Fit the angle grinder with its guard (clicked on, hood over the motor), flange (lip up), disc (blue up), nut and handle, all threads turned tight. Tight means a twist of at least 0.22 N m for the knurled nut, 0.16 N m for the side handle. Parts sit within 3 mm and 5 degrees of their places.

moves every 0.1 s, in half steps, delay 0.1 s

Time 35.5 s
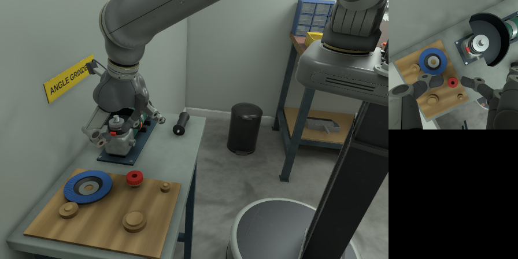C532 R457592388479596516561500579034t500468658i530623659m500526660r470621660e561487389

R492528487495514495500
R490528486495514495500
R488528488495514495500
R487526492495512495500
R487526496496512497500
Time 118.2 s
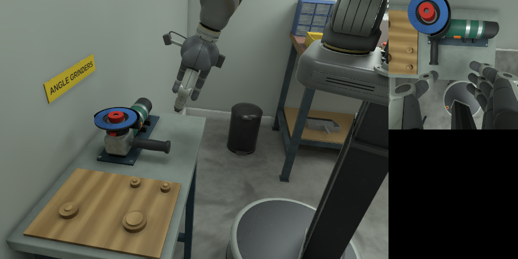C532 R495584428470595504515501599070t500453676i530545678m500546678r470546678e582445418

hold
hold
hold
hold
hold
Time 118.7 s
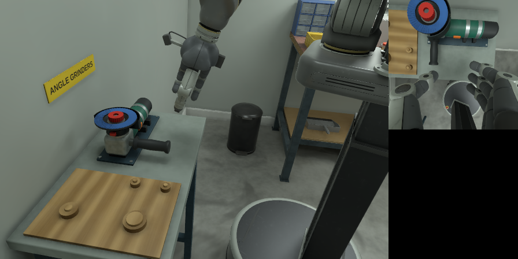C532 R495584428470595504515501599070t500453676i530545678m500546678r470546678e582445417

hold
hold
hold
hold
hold
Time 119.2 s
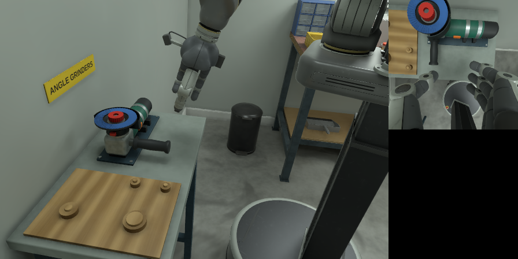C532 R495584428470595504515501599070t500453676i530545678m500546678r470546678e582445417

done
